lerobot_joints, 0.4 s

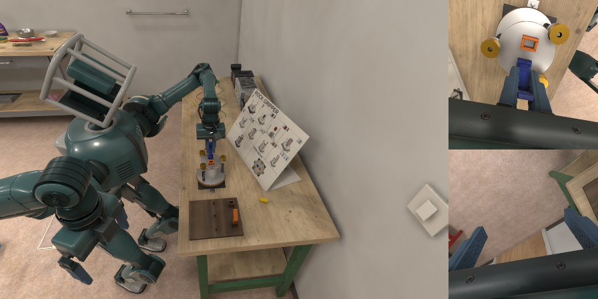R joints 6 131 22 100 -43 105 -157, 317 -361 333, 0 0 -100, 0 100 0, 110. L joints 123 51 -102 121 -65 92 2, 354 187 160, -1 0 -100, -92 -40 1, 14. Torso joints 248. Base. Camera 606 -522 820, -20 73 -66, 96 29 3
{"right_j1.pos": 5.6, "right_j2.pos": 130.5, "right_j3.pos": 22.1, "right_j4.pos": 100.4, "right_j5.pos": -43.4, "right_j6.pos": 104.7, "right_j7.pos": -157.0, "right_grip.pos": 100, "left_j1.pos": 123.0, "left_j2.pos": 51.2, "left_j3.pos": -102.4, "left_j4.pos": 121.4, "left_j5.pos": -64.9, "left_j6.pos": 91.5, "left_j7.pos": 1.9, "left_grip.pos": 12, "t1.pos": 247.8, "forward.pos": 0.0, "left.pos": 0.0, "turn_left.pos": 0.0}

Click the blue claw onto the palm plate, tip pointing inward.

{"right_j1.pos": 5.3, "right_j2.pos": 130.6, "right_j3.pos": 22.2, "right_j4.pos": 100.2, "right_j5.pos": -43.4, "right_j6.pos": 104.6, "right_j7.pos": -157.1, "right_grip.pos": 100, "left_j1.pos": 121.7, "left_j2.pos": 51.4, "left_j3.pos": -103.0, "left_j4.pos": 122.1, "left_j5.pos": -66.4, "left_j6.pos": 90.2, "left_j7.pos": 2.2, "left_grip.pos": 7, "t1.pos": 247.6, "forward.pos": 0.0, "left.pos": -0.1, "turn_left.pos": 0.0}
